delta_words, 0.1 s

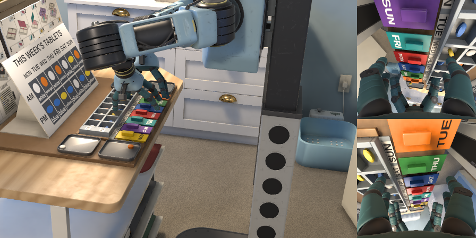R -82 656 1538, 3 89 -46, 97 -13 -20, 112, tips 19 -68 131, 19 66 131, -19 66 131, -19 -66 131. L -104 646 1452, 21 89 41, -97 14 19, 112, tips 18 66 131, 19 -65 131, -19 -66 131, -19 66 131. Base. Camera 1492, 2 43 90, 100 -3 0

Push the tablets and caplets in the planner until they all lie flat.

R right 3 down 1 near 1 tipaway 0t500502500i500500500r500500500 L left 2 up 15 near 6 tipaway 0t500500500i500500500m500500500r500500500 B500500500
